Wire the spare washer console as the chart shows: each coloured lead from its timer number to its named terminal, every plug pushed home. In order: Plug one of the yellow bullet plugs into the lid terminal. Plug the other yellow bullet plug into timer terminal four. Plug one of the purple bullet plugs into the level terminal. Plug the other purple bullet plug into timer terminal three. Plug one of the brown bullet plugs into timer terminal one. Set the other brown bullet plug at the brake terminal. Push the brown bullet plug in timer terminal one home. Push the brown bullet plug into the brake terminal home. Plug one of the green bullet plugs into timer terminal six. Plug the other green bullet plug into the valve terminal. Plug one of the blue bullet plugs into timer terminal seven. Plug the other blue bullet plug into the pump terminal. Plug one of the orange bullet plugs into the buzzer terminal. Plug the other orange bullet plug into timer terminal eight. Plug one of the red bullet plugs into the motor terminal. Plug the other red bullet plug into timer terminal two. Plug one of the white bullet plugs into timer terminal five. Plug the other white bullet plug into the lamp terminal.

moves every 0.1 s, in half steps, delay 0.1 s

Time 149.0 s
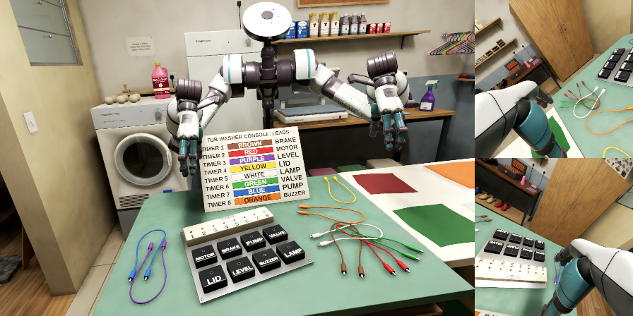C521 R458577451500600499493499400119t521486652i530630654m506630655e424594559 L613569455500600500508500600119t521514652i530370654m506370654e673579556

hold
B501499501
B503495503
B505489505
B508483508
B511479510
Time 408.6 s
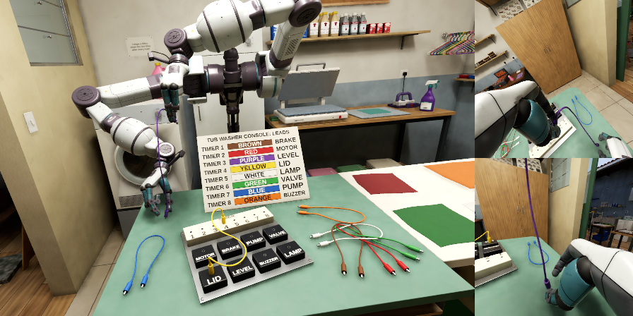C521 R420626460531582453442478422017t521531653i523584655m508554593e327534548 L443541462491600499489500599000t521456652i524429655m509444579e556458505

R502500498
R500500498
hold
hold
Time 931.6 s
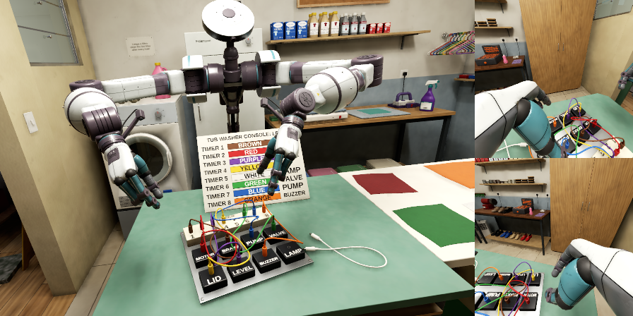C521 R440580397550586505511500401014t522533653i523582655m509554593e347524516 L514582418450587494488500599085t522513652i521371653m508445593e626519521

L504498500500504498500t500493501i500509502
L510498503500508496500t500490502i500513502
L516498501500512494500t500488501i500514501
L520500497501518490500t500489500i500511500
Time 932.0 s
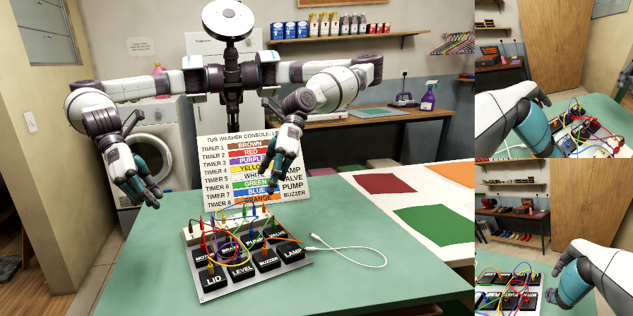C521 R440580397550586505511500401014t522533653i523582655m509554593e347524516 L515582419452588496493500600072t522506653i521382655m508445593e627518521

L528498494501524488500t500489500i500510500
L534498494501528486500t500489500i500510498
L538500494499530484500t500491499i501511492
L538500494497532484500t500490493i502510487
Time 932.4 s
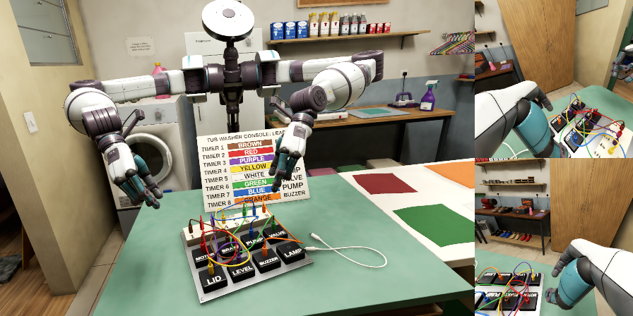C521 R440580397550586505511500401014t522533653i523582655m509554593e347524516 L522582418461592504511500599051t522492653i522396653m508445593e627514522

L540500494497534484500t501489485i502509484
L542502492497536484500t502490482i502508489
L542508494495536484500t502494487i501503494
L542514494495536484500t501494494i501503499e502510502
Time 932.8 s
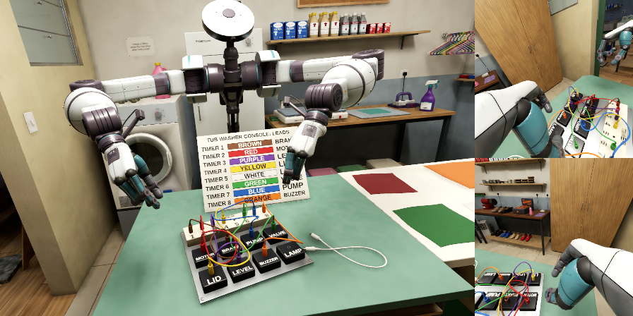C521 R440580397550586505511500401014t522533653i523582655m509554593e347524516 L530582417472596510533500594032t524479640i524408637m508445593e628515523

L542518496493536484500i501503500e500512498
L540522496491536483500i500503500e502518500
L542532496491536485500e502524502
L540534496491534487500t500498500
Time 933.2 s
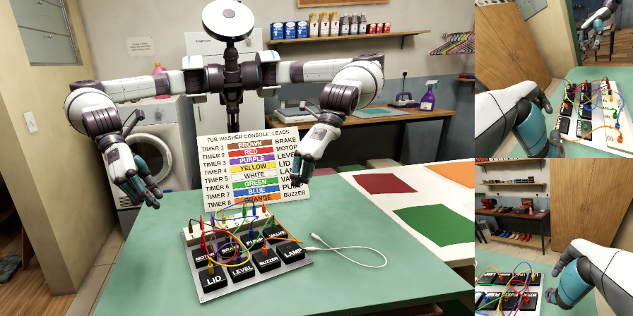C521 R440580397550586505511500401014t522533653i523582655m509554593e347524516 L539586416487599509557500582024t524473634i525412635m508445593e628518523

L538548498491530487500t500498499i500502499m500500499
R500504502 L532566500493526490500t500499500i500501500m500501500
L524570497492522492500i500502500m500501500
L520568497494518494500i500499500m500500501e496532498
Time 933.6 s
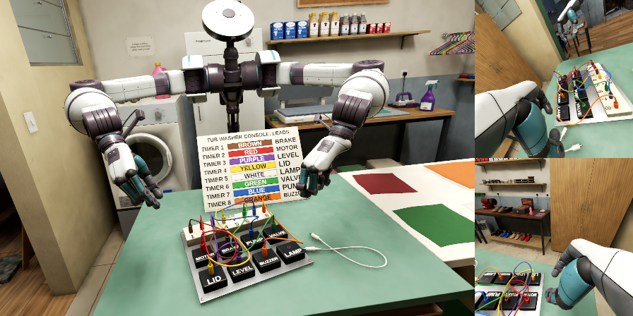C521 R440580397550586505511500401014t522533653i523582655m509554593e347524516 L548597415497600504575500566021t524471633i525413635m508446592e628525523

L514572499496512496500e494532498
L510572499496506498500t500499500i500499500e494534500
L506566500498504498500e494532500
L504560502e494528498
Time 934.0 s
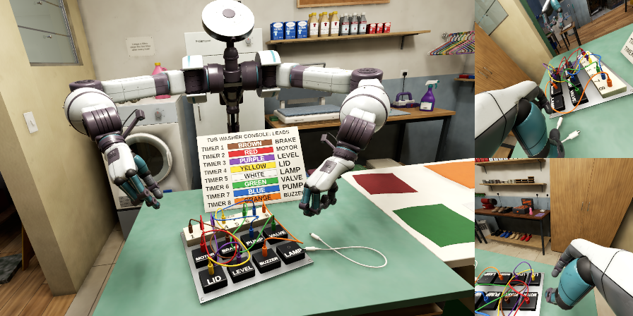C521 R440580397550586505511500401014t522533653i523582655m509554593e347524516 L551612415500600501581500559022t524471634i525413635m508446593e627533523

L500554502e494526498
L500546500e494522500
L500536498e494518500
L500526500e496512500
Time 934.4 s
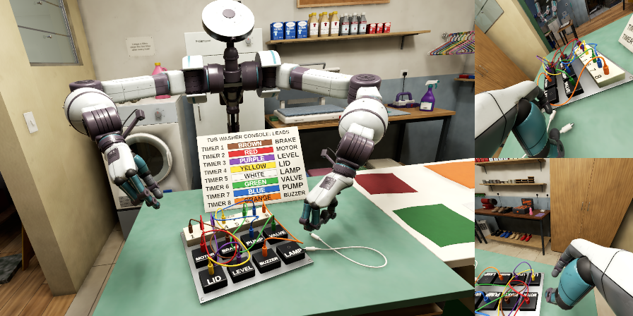C521 R440580397550586505511500401014t522533653i523582655m509554593e347524516 L552624415500600501582499558021t524471634i525413635m508446593e626539522

L500518502e498508500
L500512500e498506500
L500510500e498506500
L500508500e498504500
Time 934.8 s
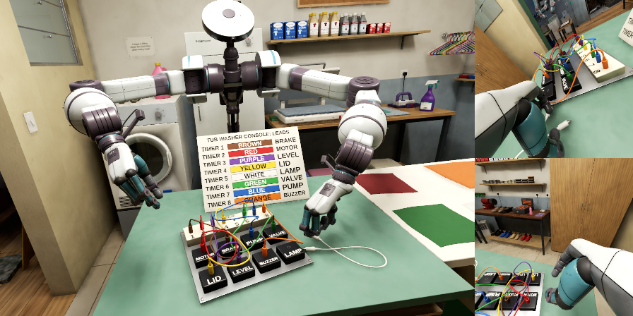C521 R440580397550586505511500401014t522533653i523582655m509554593e347524516 L552628415500600501582499558021t524471634i525413635m508446593e625541522

Le500502500
hold
hold
hold
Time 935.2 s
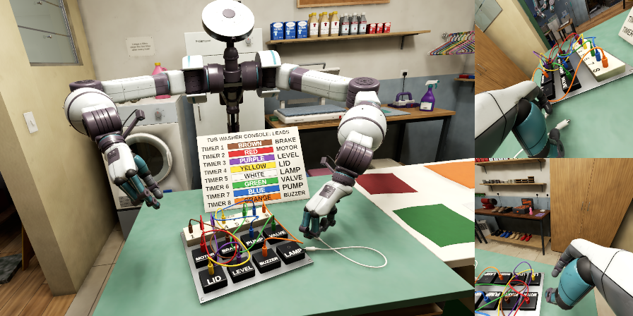C521 R440580397550586505511500401014t522533653i523582655m509554593e347524516 L552629415500600501582499558021t524471634i525413635m508446593e625542522

hold
hold
L500502500t500496500i500503500
L498506502t500495500i501505500
L498510506
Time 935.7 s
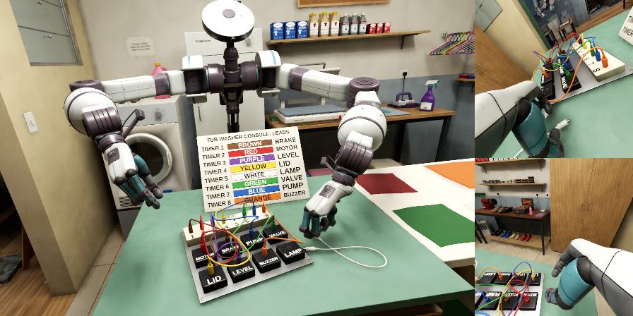C521 R440580397550586505511500401014t522533653i523582655m509554593e347524516 L552629415500600501581499558020t524470634i525413635m508446593e625542522

L498510508i501504500
L498510506500498500500
L496510506t500499499i500502500
L496510506t500501499m500500499
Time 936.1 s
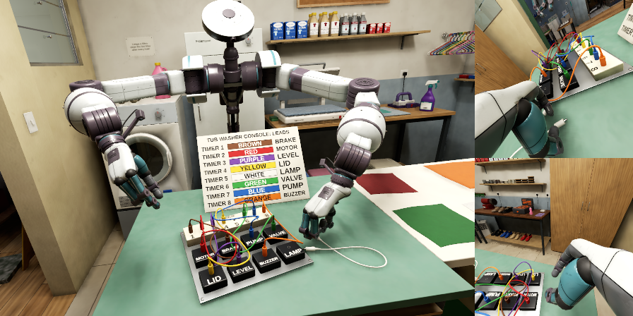C521 R440580397550586505511500401014t522533653i523582655m509554593e347524516 L551631416500600501581499558013t524466634i526419635m508446593e625542522

L498510504t500501500
L500510502t500500501
L500512500t500496499i500504499m500500498
L500510500t500499500i499500500m500500501
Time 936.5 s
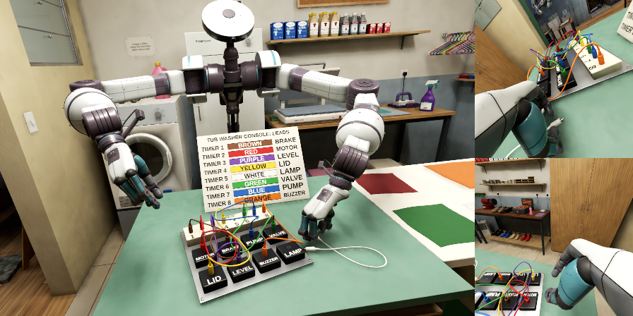C521 R440580397550586505511500401014t522533653i523582655m509554593e347524516 L551633417501600501581499559013t524466633i526420635m508446593e625543523

L500510500t500499500i500499500m500500501
L500510500
L500512500
L500512500
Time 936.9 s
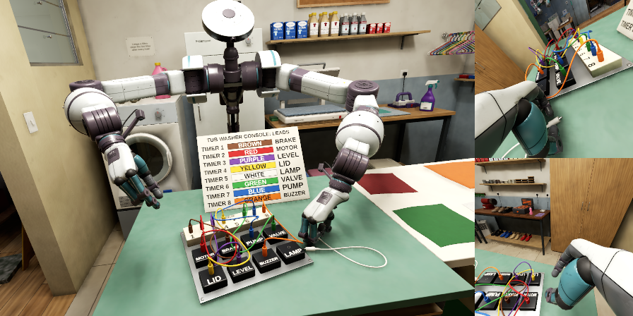C521 R440580397550586505511500401014t522533653i523582655m509554593e347524516 L551636417500600501581499559011t524464633i526420635m508446593e624545523

L502510500
L502514500
L502518500i499499501e496502498
L502500500500500500500i499499502e502498502
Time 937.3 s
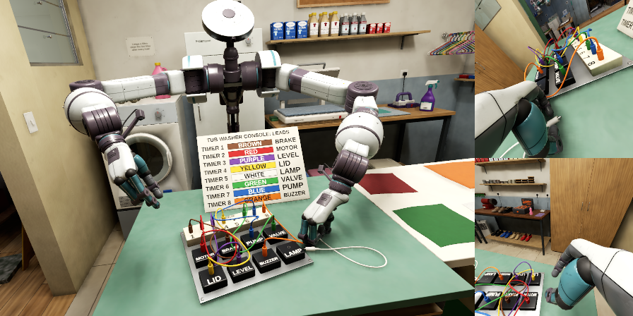C521 R440580397550586505511500401014t522533653i523582655m509554593e347524516 L551637417500600500581500559011t524464633i526420634m508446593e624546523

hold
hold
Li500498502
Li499498502
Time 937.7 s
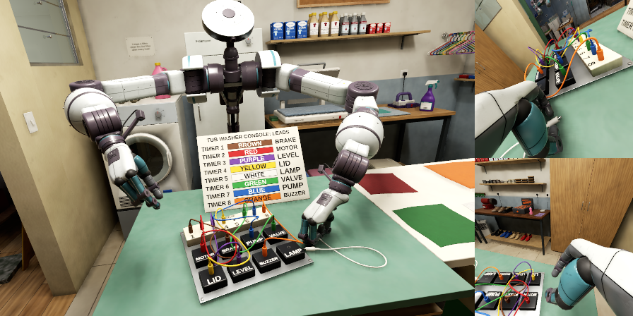C521 R440580397550586505511500401014t522533653i523582655m509554593e347524516 L551637417500600500581500559011t524464633i526421635m508446593e624546523

hold
Lt500497500i500502501
Lt500495500i501505500
Li501505500
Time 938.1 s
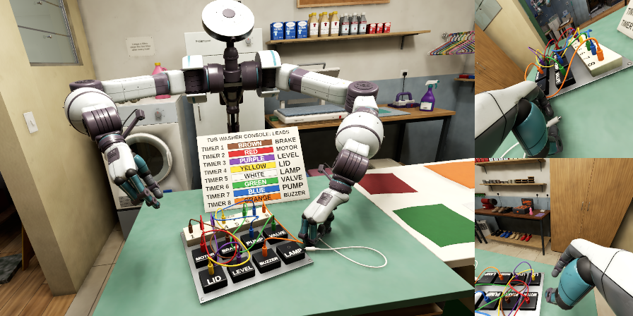C521 R440580397550586505511500401014t522533653i523582655m509554593e347524516 L551636417500600500581500559010t524464633i526420635m508446593e624546523

Lt500497500i501505500
Lt500498500i500505500
L502502502t500498500
Lt500497500i500504501
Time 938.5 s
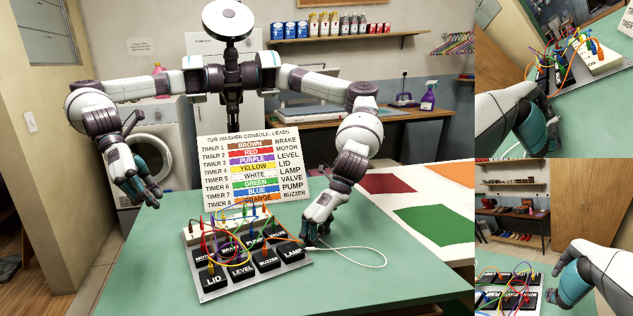C521 R440580397550586505511500401014t522533653i523582655m509554593e347524516 L551636417500600500581500559002t524459633i527427635m508446593e624546523

Lt500500499i500501500
Lt500498498i500502499m500500497
Lt500497498m500501496
L500504500
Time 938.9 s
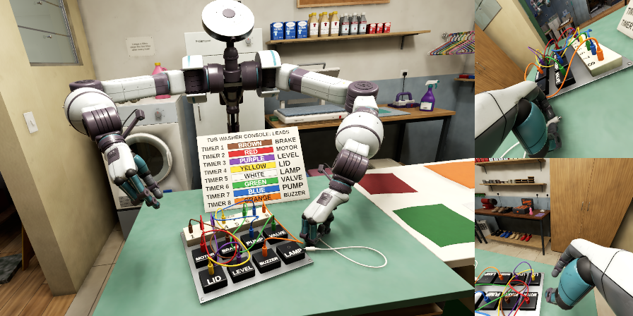C521 R440580397550586505511500401014t522533653i523582655m509554593e347524516 L551636417500600500581500559001t524458633i527429635m508446592e624546523

Lt501496499i501503499m500500496
Lm500500496
Lm500500496
Li500504499m500500496
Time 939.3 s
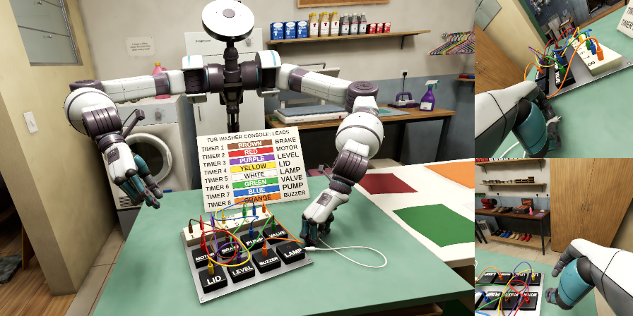C521 R440580397550586505511500401014t522533653i523582655m509554593e347524516 L551637417500600500581500559000t524457633i528429635m508446587e624546523

Rt499498500i499502500 L500502500t500495498i500505498m500500496
L502498500t501494498i501506498m500500496
L504492498t501493498m500500497
Ri500501500 L504484498500498500500m500499497
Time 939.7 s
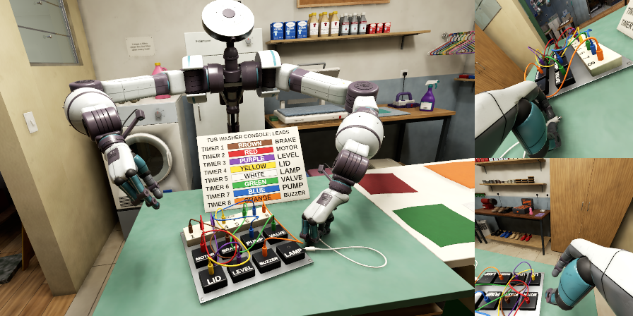C521 R440580397550586505511500401016t521532653i523584655m509554593e347524516 L551637417500600500581500559000t524457633i527430635m509446582e624546523

L506474498502498502500i501507497
L510460499504498502500m500498499
L514442497504496502500
L518418493504494504500e516460505
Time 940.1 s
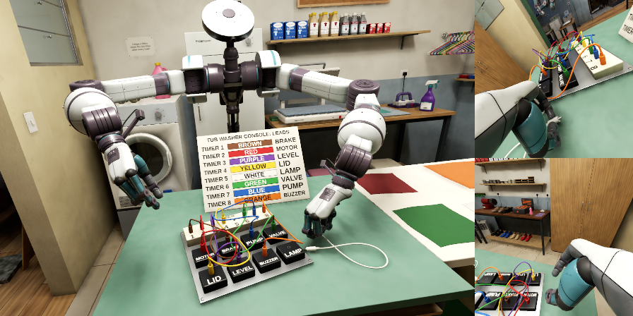C521 R440580397550586505511500401017t521532653i523584655m509554593e347524516 L553631417499600502580500560000t524457633i527430635m509445579e626543524

L522402493506494504500e518452507
L522392493508492504500e516452507
L520390495508492506500e514454507
L520388495508492506500e512452507
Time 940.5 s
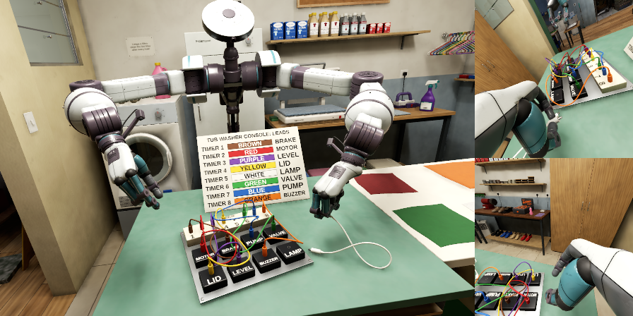C521 R440580397550586505511500401017t521532653i523584655m509554593e347524516 L557611415496600505577500564000t524457633i527430635m509444579e630534525

R506500502 L520388495508494506500e508454504
R518502505 L518388493508494506500e506456504
R540502510 L518388493508492506500e504456502
R571502520 L520390495508492504500e502456502
